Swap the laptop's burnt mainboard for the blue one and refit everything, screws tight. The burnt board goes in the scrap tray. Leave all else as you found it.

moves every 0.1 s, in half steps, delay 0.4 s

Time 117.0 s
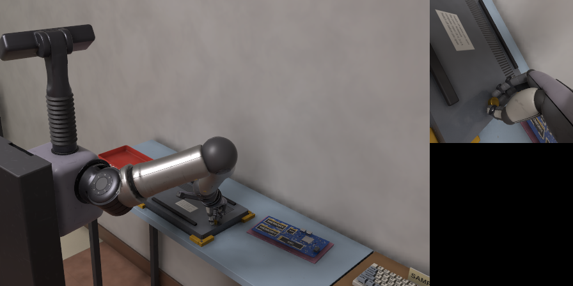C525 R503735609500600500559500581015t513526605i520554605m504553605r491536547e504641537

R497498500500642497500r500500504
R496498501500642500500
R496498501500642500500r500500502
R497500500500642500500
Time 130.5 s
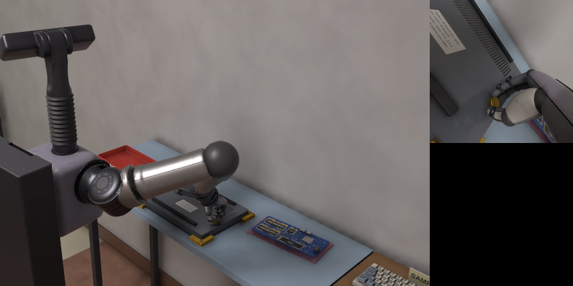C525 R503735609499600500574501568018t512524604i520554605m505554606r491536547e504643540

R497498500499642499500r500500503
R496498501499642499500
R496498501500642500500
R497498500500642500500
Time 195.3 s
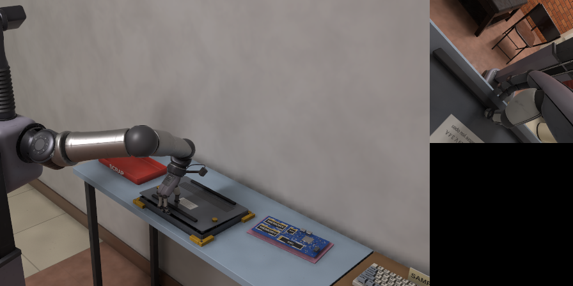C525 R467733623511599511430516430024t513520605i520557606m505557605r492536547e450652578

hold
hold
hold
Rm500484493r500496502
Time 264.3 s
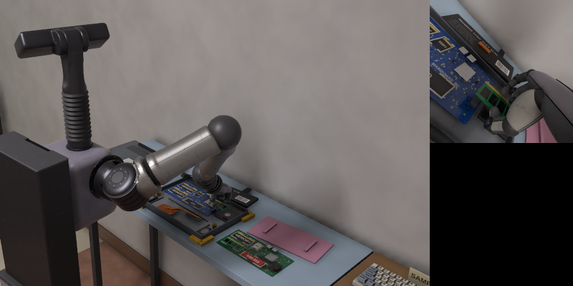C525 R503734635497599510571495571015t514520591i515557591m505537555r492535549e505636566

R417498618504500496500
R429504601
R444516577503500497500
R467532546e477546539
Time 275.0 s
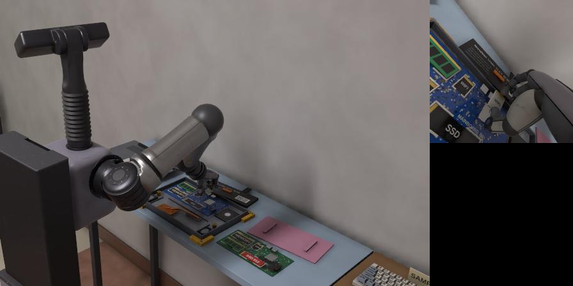C525 R494734655508599508570489571015t514520591i515558592m505538554r492536548e492639587

R499522499e507524504
R499510499
R497504500
R493502499
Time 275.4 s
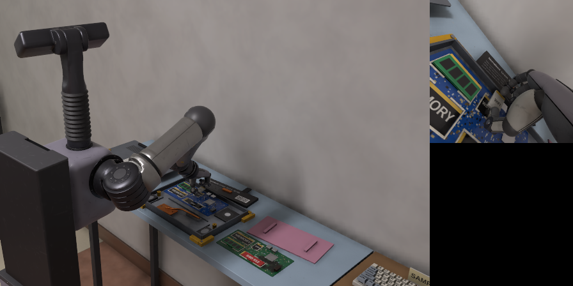C525 R490739661509599508569488571015t514520591i515558592m505538554r492536548e490644592

R489502500
hold
R492502500
hold
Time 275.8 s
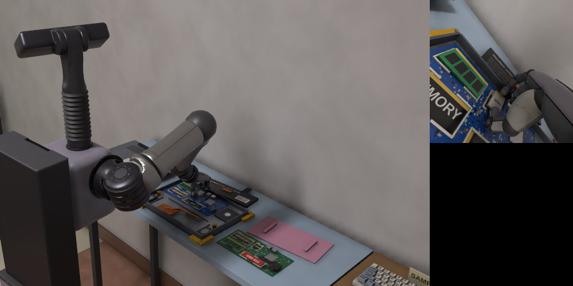C525 R490741661509599509569488571015t514520591i514558592m505538554r492536548e490646592

hold
Rt500501500i500497499
Rt500499500i500499500
Rt500498500i500502500
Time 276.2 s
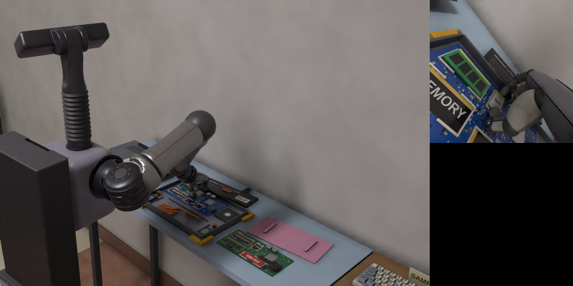C525 R489742660509599509569488571015t514520590i514558592m505538554r492536548e490646593

Rt500497500i500503500
Rt500496500i500504500
Rt500498500
Rt500499500i500503500
hold
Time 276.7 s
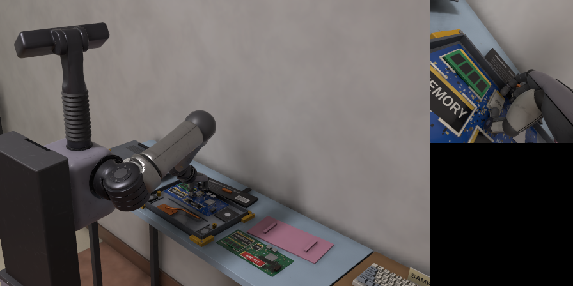C525 R489742661509599509569488571018t513518590i514559592m505538554r492536548e490646593

R499498499
R499494499
R499478499
R499456499m500499503r500499502
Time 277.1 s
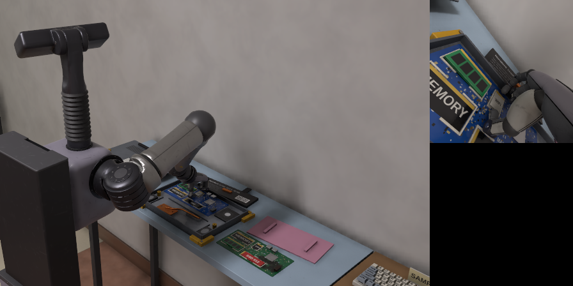C525 R489742661509599509569488571022t513516590i514563592m505538554r492536548e490646593

R507444482501500501500i500499500m500500505r500499504
R520450449500502503500m500500505r500499505
R536466414500502506500m500500505r500499505
R549486387499500507500m500499504
R555498373499500510500e564480392
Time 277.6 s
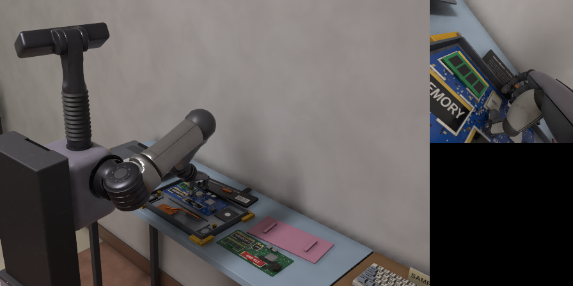C525 R489738660509599509569488571021t513516590i514563592m505537555r492535549e490642591

R555506367499500510500e566492382
R555508365499500510500
R555508365497500508500
R555506365497500508500
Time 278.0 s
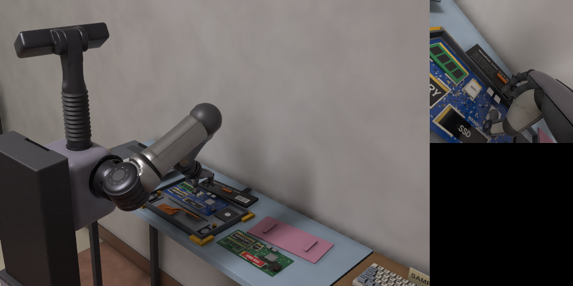C525 R495733647506599509570489571021t514516590i514562592m505537561r492534555e498635577

R553506366497500508500
R552508367497500508500
R552508370497500508500e497506354
R546506384499500507500e487504373
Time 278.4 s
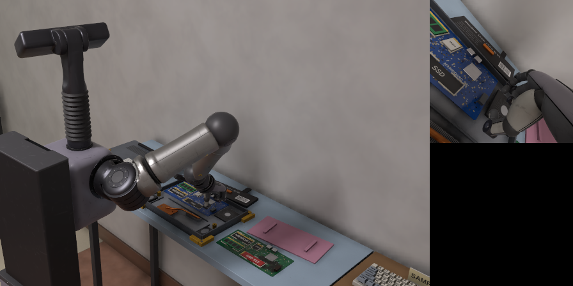C525 R505734624501600508570494571021t514516590i514562592m505536562r492534555e507635555

R536506405499500507500
R524504434
hold
R506500486499500501500
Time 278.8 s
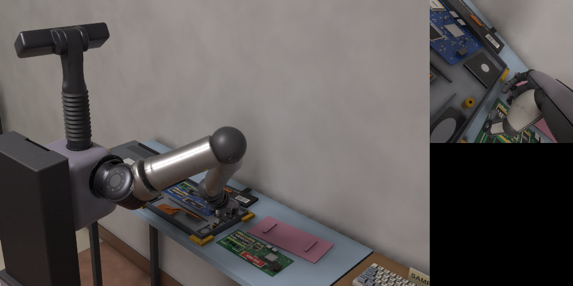C525 R514735602496600507570498571021t514516590i514562592m505536562r492534555e508635531

hold
hold
hold
R499516501
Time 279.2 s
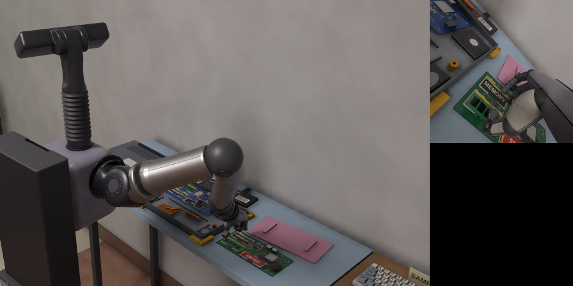C525 R518736591493600507570500571021t514516590i514562592m505536562r492534555e506635523

R499532501
R497542500
R497540500
R497534500
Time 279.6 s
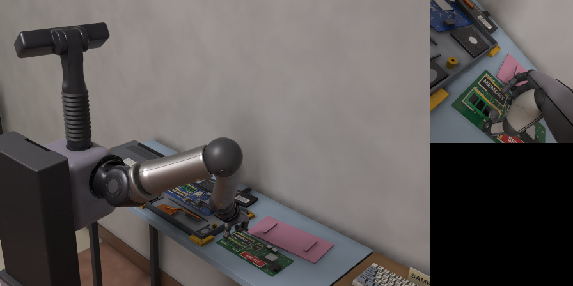C525 R518736591493599507570500571021t514516590i514562592m505536562r492534555e506635523

R499526501
R499518501
R499508501501500499500
hold
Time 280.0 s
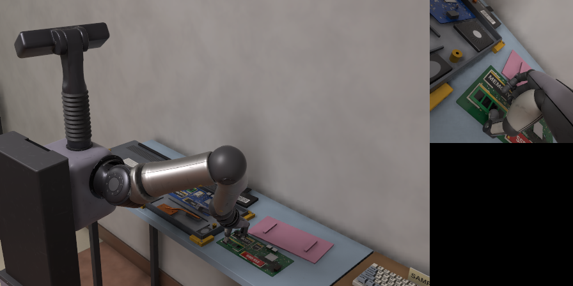C525 R518742591493600507570501571021t514516590i514562592m505536562r492534555e509642523

hold
hold
Rt501504500i500495500
Rt501505500
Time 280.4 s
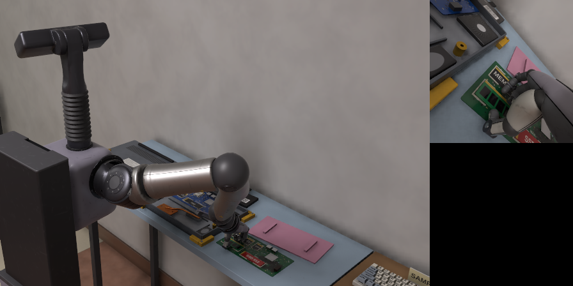C525 R518746591493600507570500571021t514516590i514562592m505536562r492534555e510645523

Ri500495500
Rt500503500i500495500
Rt499499500i500498499
Rt500502499i501496498m500500498r500500498
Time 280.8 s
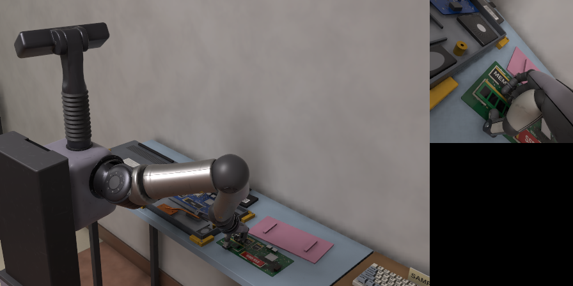C525 R518745591493600507570500571016t514519590i514559592m505536562r492534555e510645522

Rm500500497
R499496501t501505498i501495498r500500497
R499492501m500500497
R499488501r500500498
R499482501m500500497r500500498
R499474501
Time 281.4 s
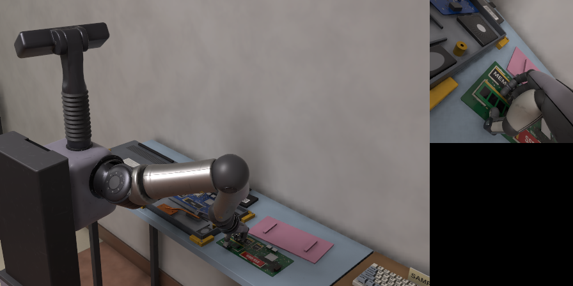C525 R518745591493600507570500571015t514519591i514557592m505536560r492534553e510645522

R499466501t499504498m500500498r500501498e486468497
R499462501e483464500
R499460501e482462498
R497466500m500501499r500501499
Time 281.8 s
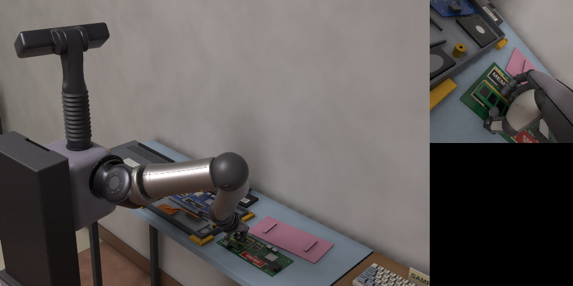C525 R518743591493600507570500571015t515520591i514558592m505536557r492534551e509642523

R499472501
R499482501
R499490501
hold
